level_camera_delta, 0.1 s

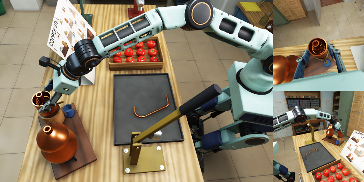R -304 609 378, -65 74 -14, -21 -1 98, 65. Base. Camera 1597, 5 81 58, 100 -6 0

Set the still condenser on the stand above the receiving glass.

R500503500500500500492 B500500500
